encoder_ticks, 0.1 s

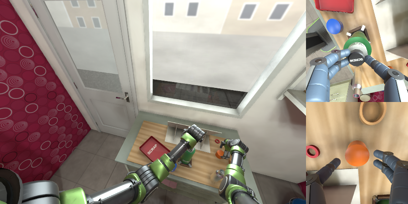R joints 36 25 55 24 -46 142, 575 -541 83, -1 0 -100, -99 16 1, 70, tips 0 -44 145, 12 43 147, -12 43 147. L joints -47 32 73 -6 -67 -171, 516 -238 252, -4 3 -100, 78 -62 -5, 30, tips 0 24 146, 12 -23 146, -12 -23 147. Torso joints 809. Base. Camera 119 3 1002, 75 6 -66, 8 -100 0
2456,2334,2669,2317,1529,3661,70,0,-44,145,12,43,147,-12,43,147,1510,2408,2876,1984,1281,103,30,0,24,146,12,-23,146,-12,-23,147,809,0,0,2048

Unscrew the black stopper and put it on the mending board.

2457,2334,2669,2317,1529,3661,71,0,-45,145,12,44,147,-12,43,147,1503,2412,2870,1940,1273,175,14,0,17,144,12,-19,145,-12,-20,146,809,0,0,2048
